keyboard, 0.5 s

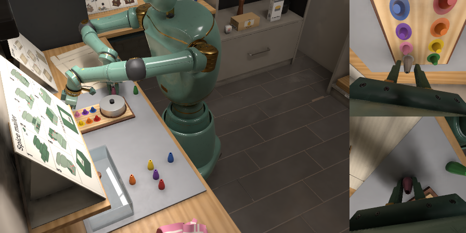R -314 1058 1364, 0 100 1, 100 0 -6, 25. L -489 1023 1165, -34 94 -3, 11 1 -99, 36. Base. Camera 1084, 0 67 74, 100 0 0

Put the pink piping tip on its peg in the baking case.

R> a13 r26 s16 e3 x3 L> d23 r40 s21 e2 l2 z5
